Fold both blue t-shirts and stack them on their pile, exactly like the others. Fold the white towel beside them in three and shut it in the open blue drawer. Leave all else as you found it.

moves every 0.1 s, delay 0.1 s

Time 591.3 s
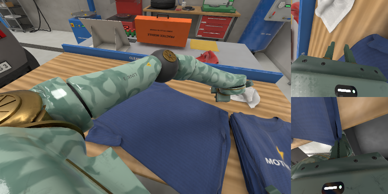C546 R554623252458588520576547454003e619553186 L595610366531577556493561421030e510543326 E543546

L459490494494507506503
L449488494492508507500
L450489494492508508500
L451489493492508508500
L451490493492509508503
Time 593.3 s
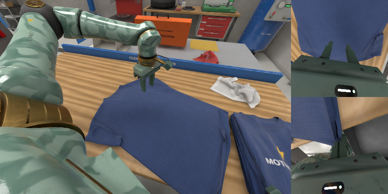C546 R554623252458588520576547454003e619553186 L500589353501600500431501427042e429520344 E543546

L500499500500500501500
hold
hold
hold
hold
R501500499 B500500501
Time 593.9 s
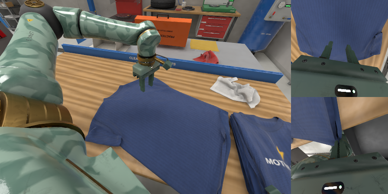C546 R554623252458588520576547454003e619553186 L500589353500600500431500427042e429520344 E543546

R502500499 B499500503
R503500499500501500500 B497501504
R504499499 B496501506
R505499498500501500500 B496501508
R507500497500502500500 B495501510
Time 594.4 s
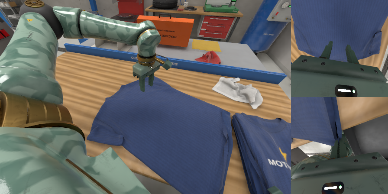C546 R556623252458588520575546453003e619553185 L500589353500600500431500427042e430520344 E543546

R508500497500503500500 B494502511
R508499497500503500500 B493502513
R509499497500503500500 B493502514
R511500496500503500500 B492502516
R513500495500503500500 B491503517
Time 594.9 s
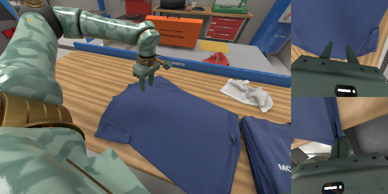C546 R561623250459588523572546449003e619552180 L500589353500600500431500427042e430520345 E543546

R513500495500503500500 B490503519
R512499495500504500500 B490503520
R514499494500504500500 B489503521
R515500493500504500500 B488503521
R514500493500504500500 B488503522
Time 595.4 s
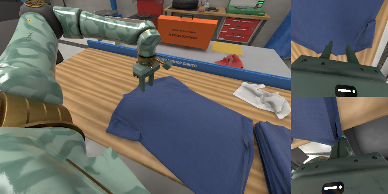C546 R568623247461588525569546444003e618550172 L500589353500600500431500427042e430520345 E543546

R514500493501505500500 B488503523
R516500493500505500500 B488503524
R516500492500505500500 B487503524
R516499491500504500500 B487503524
R515499490500505500500 B487503524
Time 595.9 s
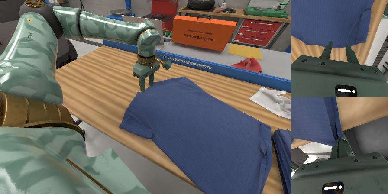C546 R577623244463588529563547438003e615548163 L500589353500600500431500427042e431520345 E543546

R515500491500505500500 B487504525
R515500491500505500500 B487504525
R514500491500504500500 B488503524
R514500490500504500500 B488503523
R514500490500505500500 B488503523
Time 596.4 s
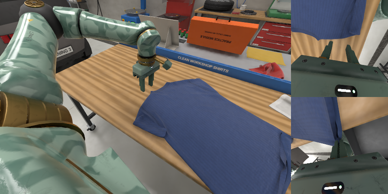C546 R585623239466588532558547433003e612547155 L500589353500600500431500427042e431520345 E543546

R513500491500505500500 B488503522
R512499491500504500500 B489503521
R512500491500504500500 B489503520
R512500491500504500500 B490503520
R510500491500503500500 B490503519
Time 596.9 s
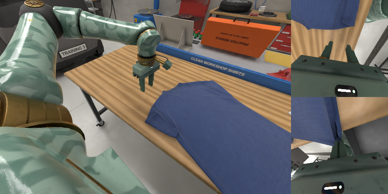C546 R592623234468588535552547428003e609545149 L500589353500600500431500427042e430520345 E543546

R509499492500503499500 B491502517
R509499493500503500500 B492502515
R508500493500503500500 B493502514
R507500494500502500500 B493502513
R505500495501502500500 B494502511
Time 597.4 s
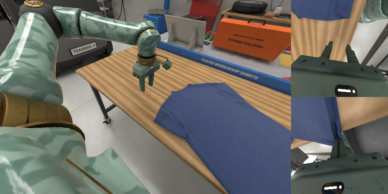C546 R597623229471589536548546425003e606544145 L500589353500600500431500427042e430520345 E543546

R504500495501502500500 B495501509
R504500496 B496501508
R504500497500501500500 B497501506
R502499498 B498501504
hold
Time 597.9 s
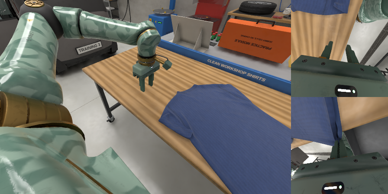C546 R599623227472588538546547424003e605543143 L500589353500600500431500427042e429520344 E543546

hold
hold
hold
E493501
E471502
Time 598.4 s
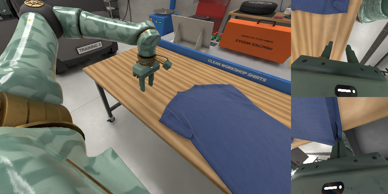C546 R599623227472588537546547424003e605543143 L500589353500600500431500427042e429520344 E543546

E439505
E407507
E387508
E384508
E400507
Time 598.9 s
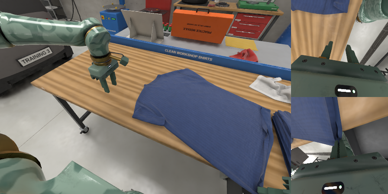C547 R593623267459588524572547448003e631542191 L453588344500600500465500406042e391519308 E520547

E432505
hold
hold
hold
hold
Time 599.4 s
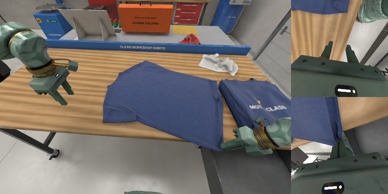C549 R579622294454588511584547471003e637542232 L422588326500600500494500400042e373519273 E503549

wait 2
L507507501
L514514502
L520519503
L523522503500500500497
L526526503
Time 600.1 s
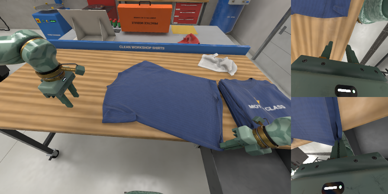C549 R579622294454588510584547472003e637542233 L427593327500600500495500400042e376520278 E503549

L528528504501500499497
L529529504
L529528504
L527526504
L525524503500501500497
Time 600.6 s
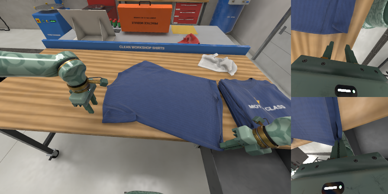C549 R579622294454588510584547472003e637542233 L442608329500600500494500400037e386526291 E503549

L521521503
L517516502
L509509501
hold
hold
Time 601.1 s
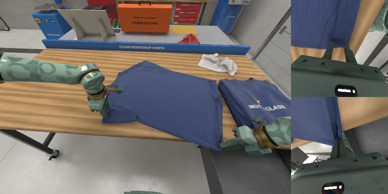C549 R579622294454588510584547472003e637542233 L451618330500600500494500400034e395531298 E503549

hold
hold
hold
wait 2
L500505500
L500511500
